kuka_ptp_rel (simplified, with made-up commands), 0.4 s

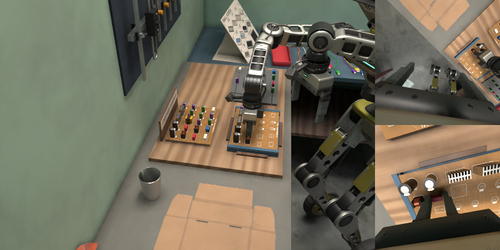R joints 97 16 -107 73 -79 77 -94, 520 -69 55, 0 1 -100, -52 -85 -1, 28. L joints 134 27 -119 70 -52 99 -144, 490 191 326, 0 0 -100, 0 -100 0, 110. Torso joints 342. Base. Camera 1054 882 905, -23 -76 -60, -95 32 -3

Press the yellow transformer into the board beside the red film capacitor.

R: PTP_REL {A1 1.82, A2 0.72, A3 0.93, A4 0.76, A5 1.00, A6 1.84, A7 -0.07}
L: PTP_REL {A1 0.03, A2 0.03, A3 0.01, A4 0.12, A5 -0.01, A6 -0.04, A7 0.07}
